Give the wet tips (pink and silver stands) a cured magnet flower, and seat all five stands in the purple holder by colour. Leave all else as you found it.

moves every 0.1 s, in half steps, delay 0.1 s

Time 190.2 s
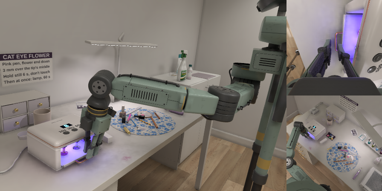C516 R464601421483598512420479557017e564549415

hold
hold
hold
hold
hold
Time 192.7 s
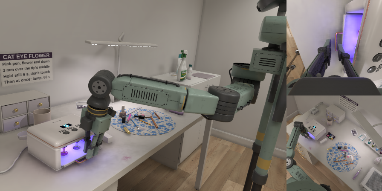C516 R464601421483598512420479557017e564549415

hold
hold
hold
hold
hold
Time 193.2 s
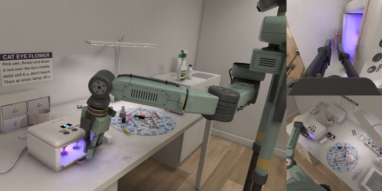C516 R464601421483598512420479557017e564549415

hold
hold
hold
hold
hold
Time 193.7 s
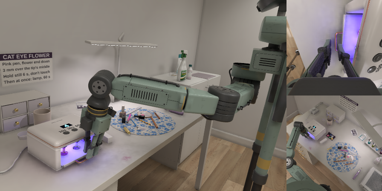C516 R464601421483598512420479557017e564549415

hold
hold
hold
hold
hold
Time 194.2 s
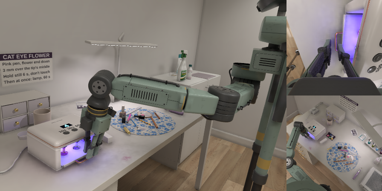C516 R464601421483598512420479557017e564549415

hold
hold
hold
hold
hold
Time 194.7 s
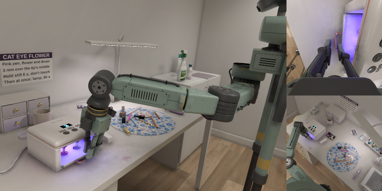C516 R464601421483598512420479557017e564549415

hold
hold
hold
hold
hold
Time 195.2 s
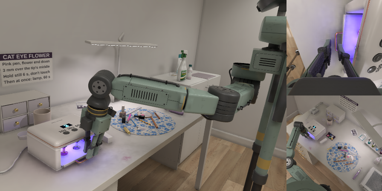C516 R464601421483598512420479557017e564549415

hold
hold
hold
hold
hold
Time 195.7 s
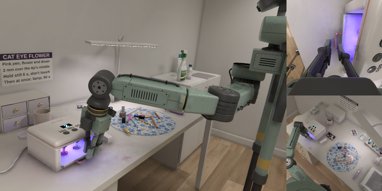C516 R464601421483598512420479557017e564549415

hold
hold
hold
hold
hold
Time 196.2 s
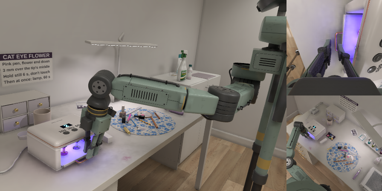C516 R464601421483598512420479557017e564549415

hold
hold
hold
hold
hold
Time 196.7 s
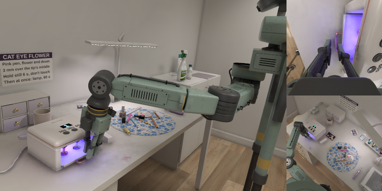C516 R464601421483598512420479557017e564549415

hold
hold
hold
hold
hold
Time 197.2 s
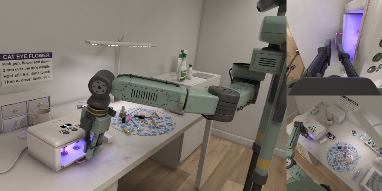C516 R464601421483598512420479557017e564549415

hold
hold
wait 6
R496514502
R492528504
R491536506
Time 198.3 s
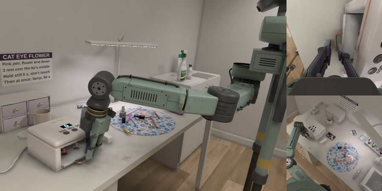C516 R463603421483598513420479557017e564550416

R494534505
R496520502499500502500
R499508502
R504500498
R509500494
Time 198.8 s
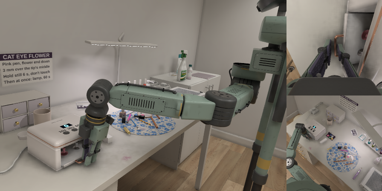C516 R462608422483598512421479557017e563554416

R519500486
R530500477e531494480
R544500467
R552498463
R555500462
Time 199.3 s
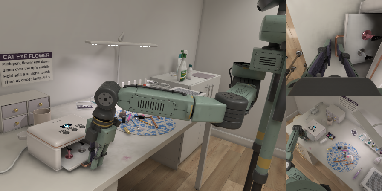C516 R470608417483598512421479557017e569553412

R553500461
R548500465e543496479
R541500472
R531500480
R519498486
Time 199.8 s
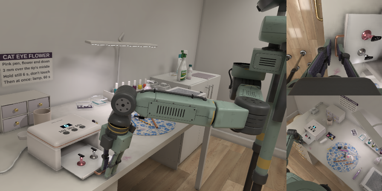C516 R482608408483598512421479557017e582554406

R507490493
R502480497
R503472499
R504474498
R504484498
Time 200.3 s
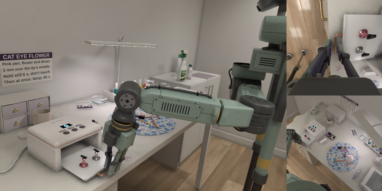C516 R484604407483598512421479557017e584552405

R501494498
hold
hold
R499484502500502500509
R493468503498510499500
R481454506498532496500e464468517
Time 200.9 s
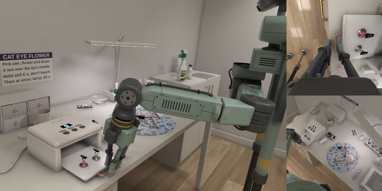C516 R484602406483598512421479557017e584551405

R470450511495556494500
R460456516492574494500
R454466517490584493500
R453476516489588495500e414474555
R453484516488588497500e425476558
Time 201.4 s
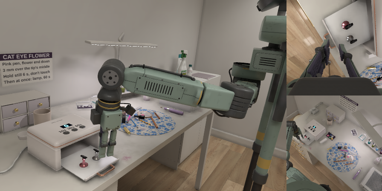C516 R476590409494599513459486590026e568544413

R453492516487588501500e435484553
R454500517487586501500
R457516514488580504500
R459528513489572505500
R473536508492550504500
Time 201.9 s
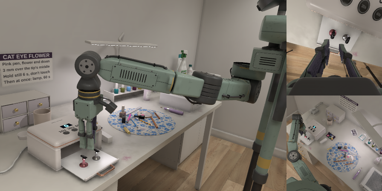C516 R464589413501600504534496594026e552541427

R488532504496524502500
R497520501
hold
R500500500
hold
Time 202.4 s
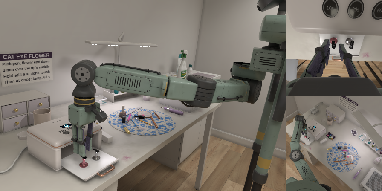C516 R460595415500600500555500584026e549544428

R500502500
R499512497500498500500
R501522496500496500500
R499524497500496500500
R499520497
R500512500
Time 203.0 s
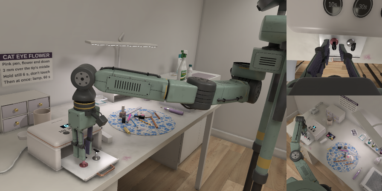C516 R460599414500600500553500585026e549546428

hold
hold
hold
R500500500500500500484
hold
hold
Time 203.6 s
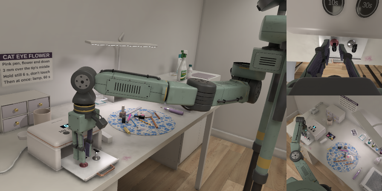C516 R461601414500600500553500585023e550547428

hold
hold
hold
R500492500e499488502
R500480500
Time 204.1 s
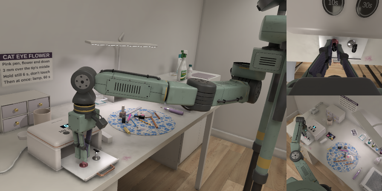C516 R461601414500600500553500585012e550547428

R505456506500502500500
R512432518500506500500
R521418533500510500500
R527414550500514500500e526458484
R522424563501516498500e519460494
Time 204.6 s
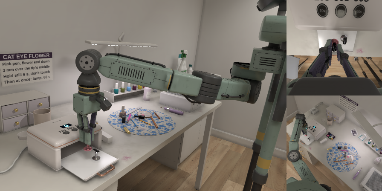C516 R464585419500600500557501582012e552540426

R513432577501520498500e508460506
R501448590501522498500
R492466601501524498500
R485486604501524498500
R478498604500524500500
